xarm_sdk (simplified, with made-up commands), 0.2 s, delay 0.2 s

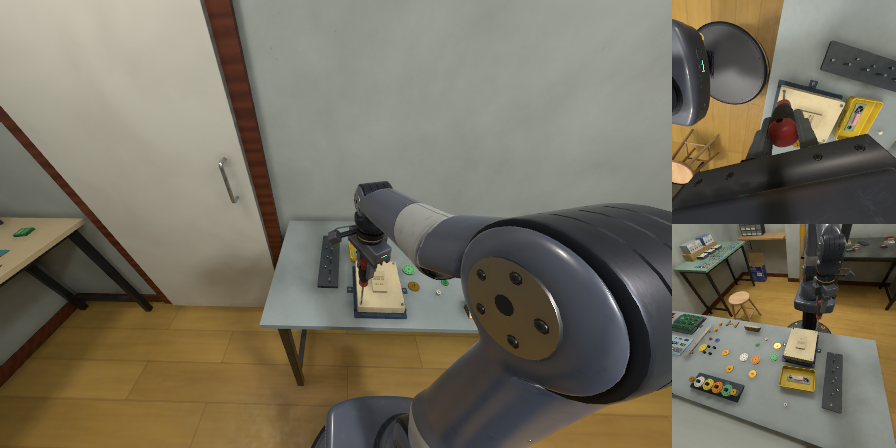R 410 82 1027, 1 0 -100, 86 50 0, 31. Base. Camera 26 155 1504, 77 1 -64, 2 -100 0
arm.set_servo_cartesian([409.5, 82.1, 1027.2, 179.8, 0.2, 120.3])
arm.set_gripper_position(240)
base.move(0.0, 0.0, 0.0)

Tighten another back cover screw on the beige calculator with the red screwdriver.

arm.set_servo_cartesian([410.3, 82.4, 1018.7, 179.6, 0.5, 96.0])
arm.set_gripper_position(165)
